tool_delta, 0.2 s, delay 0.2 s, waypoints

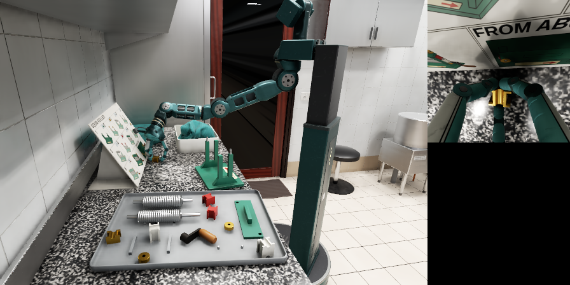R -298 495 1184, -14 98 -14, 47 19 86, 27, tips 0 -10 153, 9 5 153, -40 23 153. Base. Camera 1358, 0 33 94, 100 -1 0

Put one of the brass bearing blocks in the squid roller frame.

R500500500499501501491t500500500i500500500m513493500 B500500501
